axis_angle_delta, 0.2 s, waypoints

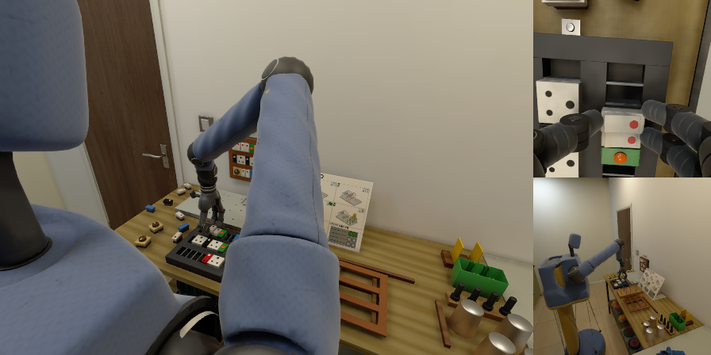R 688 270 65, -1 0 -100, 100 2 -1, 38, tips 0 -31 176, 15 29 178, -15 30 178. Base. Camera -19 -268 738, 82 34 -45, 39 -92 2

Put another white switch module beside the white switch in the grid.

position: 0.0 0.0 -1.5; rotation: -0.47 0.77 0.43 0.1; gripper: 2.3; thumb: 0.0 2.0 -0.7; index: 0.0 -1.5 -0.4; middle: 0.0 -1.7 -0.5
base: 0.0 0.0 0.0
